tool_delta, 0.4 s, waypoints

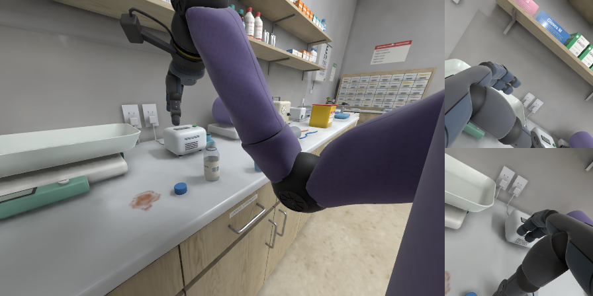R -108 37 344, -19 97 12, -32 -18 93, 83, tips 17 -11 104, 26 92 107, 7 92 107. L -230 -102 108, 34 13 93, 93 10 -35, 83, tips 17 11 104, 26 -92 107, 7 -92 107. Camera 246, 0 34 94, 100 0 0

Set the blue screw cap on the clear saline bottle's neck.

R497492543524487474500i500500500m500500500 L499500501500500500500
